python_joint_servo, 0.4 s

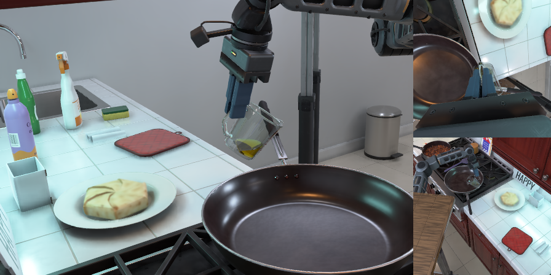R joints -10 103 84 73 67 89 -16, 860 -325 245, -12 -25 -96, -75 -62 25, 9. Torso joints 343. Camera 1618 -144 471, -90 -28 -34, -28 96 -6
arm.servo_j([-0.178, 1.799, 1.472, 1.274, 1.164, 1.548, -0.272])
arm.gripper.move(0.009)
torso.move(0.343)

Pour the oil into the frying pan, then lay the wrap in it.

arm.servo_j([-0.200, 1.777, 1.422, 1.247, 1.199, 1.556, 0.073])
arm.gripper.move(0.000)
